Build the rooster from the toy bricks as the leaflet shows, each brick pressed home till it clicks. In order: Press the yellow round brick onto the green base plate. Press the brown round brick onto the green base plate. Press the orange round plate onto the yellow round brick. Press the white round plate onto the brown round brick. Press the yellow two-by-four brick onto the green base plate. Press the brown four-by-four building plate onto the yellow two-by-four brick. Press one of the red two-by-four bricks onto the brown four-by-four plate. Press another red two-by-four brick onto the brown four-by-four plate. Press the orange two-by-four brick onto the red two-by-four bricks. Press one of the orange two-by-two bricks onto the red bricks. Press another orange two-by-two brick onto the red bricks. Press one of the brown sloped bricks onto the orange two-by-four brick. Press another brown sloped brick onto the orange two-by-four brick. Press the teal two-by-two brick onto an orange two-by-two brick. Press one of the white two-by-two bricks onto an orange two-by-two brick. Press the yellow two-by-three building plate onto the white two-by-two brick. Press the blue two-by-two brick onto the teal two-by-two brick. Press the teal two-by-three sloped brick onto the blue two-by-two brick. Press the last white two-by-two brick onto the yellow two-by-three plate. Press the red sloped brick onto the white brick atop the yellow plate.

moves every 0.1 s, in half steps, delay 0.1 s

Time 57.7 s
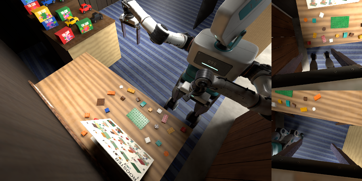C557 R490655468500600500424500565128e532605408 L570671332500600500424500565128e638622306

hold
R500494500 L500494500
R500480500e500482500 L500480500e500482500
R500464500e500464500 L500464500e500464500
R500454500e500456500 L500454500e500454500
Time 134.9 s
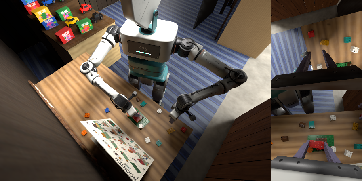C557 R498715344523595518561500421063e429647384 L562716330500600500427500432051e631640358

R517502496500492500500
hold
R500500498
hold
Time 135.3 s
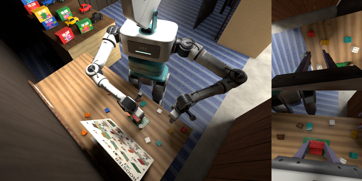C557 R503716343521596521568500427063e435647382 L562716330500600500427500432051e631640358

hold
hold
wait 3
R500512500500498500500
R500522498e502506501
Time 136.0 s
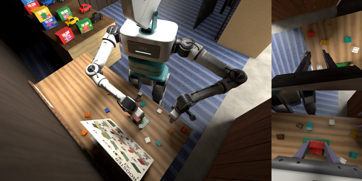C557 R503716343521596520568500427063e435647382 L562716330500600500427500432051e631640358

R497524497e504504499
R497518497
R500516498
R498516500
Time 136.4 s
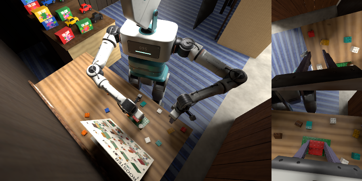C557 R503720342521595521569500427063e436649382 L562716330500600500427500432051e631640358

R496522501
R492526500
R490534501
R488540501
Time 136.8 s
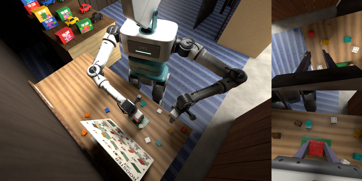C557 R503723342522595521569500428063e436650382 L562716330500600500427500432051e631640358

R488538501
hold
R488536501499500504500
hold
R488534501
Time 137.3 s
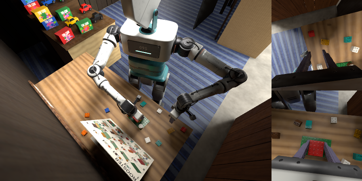C557 R503723342523595521569499428063e436651382 L562716330500600500427500432051e631640358

R494520500
R498504500499500504521
R498500500
hold
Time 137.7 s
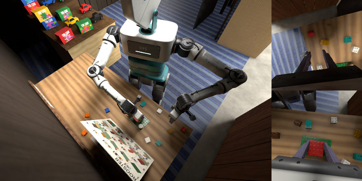C557 R503723342523595520569499428066e436651382 L562716330500600500427500432051e631640358

hold
R500496498
R500476498
R497456503500502500500
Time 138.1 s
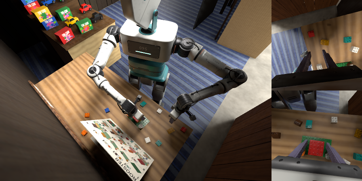C557 R503723342522596520569500428084e436651382 L562716330500600500427500432051e631640358

R477458522499510502500e459474510
R451474543495520505468e427478529
R428494564494528508500e402486552 L500500500
R413508578494536510500
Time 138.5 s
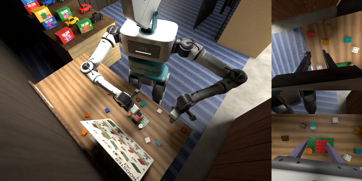C557 R495715348521597515561499421084e427646385 L562716330500600500427500432051e631640358

R406514586495538512500
R406516586497538513500
R406516586497538513500
R404516586497540513500
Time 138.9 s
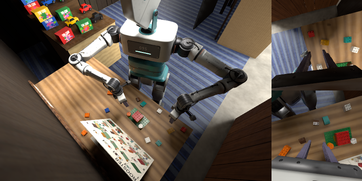C557 R475718366515599505535499406052e405645402 L562716330500600500427500432051e631640358

R402514587500540515500
R404514586502538514500e450486604
R411514580502534514500e460484601
R421512572501532512500e474490593
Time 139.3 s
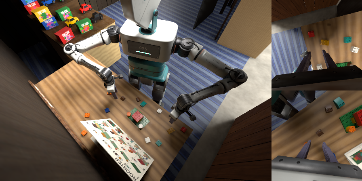C557 R456720383507600500510499400052e390643426 L562716330500600500427500432051e631640358

R442510554502524510500e483490570
R463506532501514506500e492492543
R483502513501506504500
hold
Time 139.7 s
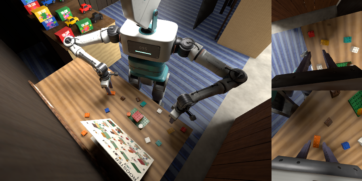C557 R443722395501600499491499400052e386640442 L562716330500600500427500432051e631640358

hold
hold
hold
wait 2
R500522498
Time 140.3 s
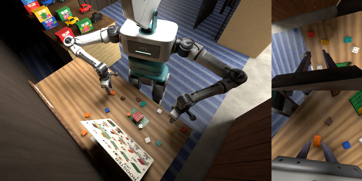C557 R443722395500600500491500400052e386640443 L562716330500600500427500432051e631640358

R500544498
R500542498
R500528498
R502518500
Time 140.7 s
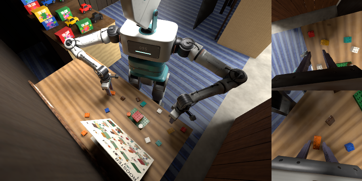C557 R442729395500600500491500400052e386643441 L562716330500600500427500432051e631640358

R500512500500500500460
R500506500500500500460
R500502500500500500460
hold
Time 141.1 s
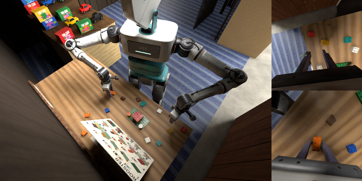C557 R443732395500600500491500400052e387644441 L562716330500600500427500432051e631640358

R500498500500500500460
hold
R500496500
R503480497500496500500
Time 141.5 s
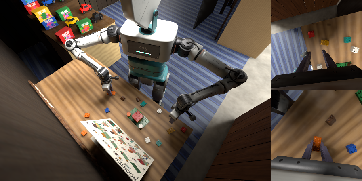C557 R443732395500600500491500400031e387644441 L562716330500600500427500432051e631640358

R514460488500492500500
R536452464500482500500
R562454437500472500500
R577466421502466500500
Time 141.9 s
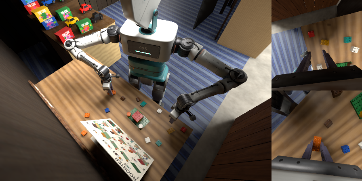C557 R446725391500600500498500400031e387643436 L562716330500600500427500432051e631640358

R584478417500464500500e553498377
R586484416498464500500e564494385
R584484417498464500500
R585486414500464498500
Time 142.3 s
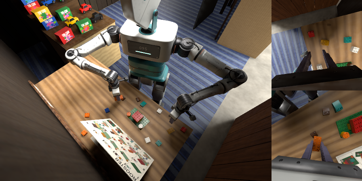C557 R464719374499600500525501403031e399643409 L562716330500600500427500432051e631640358

R585488414500464498500
R585490414498464499500
R584494415498466499500
R577500421498468499500
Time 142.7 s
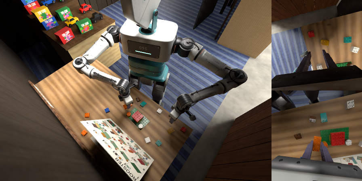C557 R483716355499600501550501414031e418642390 L562716330500600500427500432051e631640358

R567504431498472499500
R549504450498480499500
R529504470498488499500
R511502487
